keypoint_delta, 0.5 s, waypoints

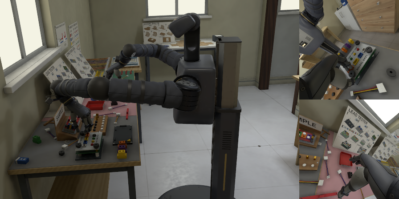R -222 487 1577, 0 100 0, -92 0 40, 96, tips 15 -12 123, 21 106 124, 4 106 125, -13 107 122, -28 104 102. L -333 585 1198, 0 100 1, -95 -1 32, 28, tips 15 -25 125, 24 -68 125, 7 -68 125, -10 -40 66, -21 -39 59. Base. Camera 659, -1 35 94, 100 4 0

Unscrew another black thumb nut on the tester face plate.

R501500500 L500499500540500525461499470t500500500i500500500r500500500l500500500 B500500500
